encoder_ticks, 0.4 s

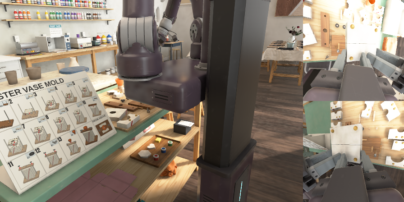R joints 30 16 27 97 41 51 -79, 439 -281 1145, 23 46 -86, 37 -86 -36, 47. L joints -50 30 12 93 -22 18 77, 422 -205 1143, 39 -28 -88, 6 -94 33, 46. Torso joints 851. Base. Camera -381 624 1307, 64 -69 -34, -74 -67 -3
2394,2226,2354,3147,2514,2628,1150,47,1477,2391,2179,3110,1798,2254,2922,46,851,0,0,2048

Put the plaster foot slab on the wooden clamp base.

2436,2235,2402,3170,2535,2606,1046,42,1428,2385,2263,3086,1633,2196,3123,42,851,0,0,2048
